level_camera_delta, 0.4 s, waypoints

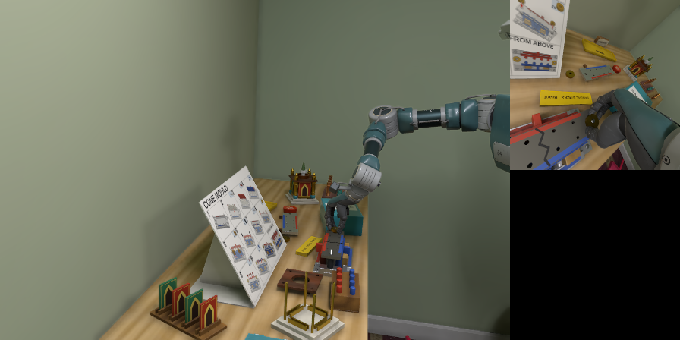R 282 537 1433, 0 100 0, -46 0 89, 20, tips 16 30 124, 25 64 126, 5 65 125, -10 40 62, -21 40 56. Base. Camera 617, 1 24 97, 100 -3 0

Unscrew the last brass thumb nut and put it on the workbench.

R500500500500442500485t503531487i496481493m500485493r500501495l500500497 B500500500
